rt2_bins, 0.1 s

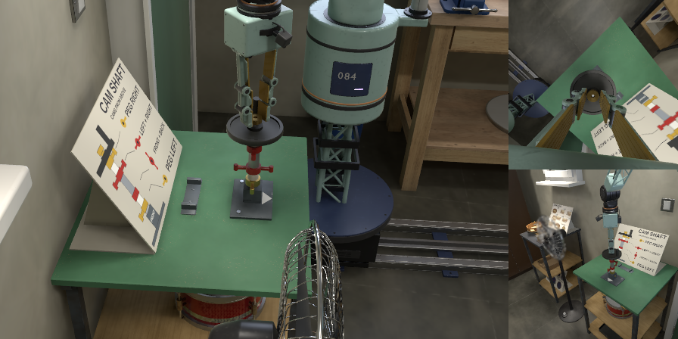R 736 -295 252, 0 0 -100, 62 -79 0, 35. Camera 1955 -280 979, -81 -1 -59, -3 100 3

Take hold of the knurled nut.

0 129 127 128 128 128 108 219
